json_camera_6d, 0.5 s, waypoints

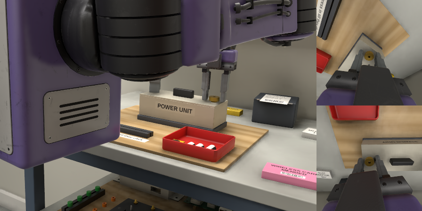R 148 -25 960, -5 97 22, -93 -12 34, 37. L -9 -54 1050, -5 97 22, 5 -22 97, 37. Base. Camera 288, 5 -97 -23
{"right": {"position": [0.148, -0.025, 0.960], "rotation": [-0.355, 0.193, -0.915, -0.933, -0.123, 0.337], "gripper": 0.037}, "left": {"position": [-0.009, -0.054, 1.050], "rotation": [-0.998, -0.057, 0.041, 0.053, -0.222, 0.974], "gripper": 0.037}, "base": [0.000, 0.000, 0.000]}

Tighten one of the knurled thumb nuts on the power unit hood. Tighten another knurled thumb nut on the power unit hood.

{"right": {"position": [0.147, -0.024, 0.960], "rotation": [-0.757, 0.113, -0.643, -0.651, -0.203, 0.731], "gripper": 0.003}, "left": {"position": [-0.009, -0.053, 1.050], "rotation": [-0.852, -0.161, 0.497, 0.520, -0.169, 0.837], "gripper": 0.001}, "base": [0.000, 0.000, 0.000]}
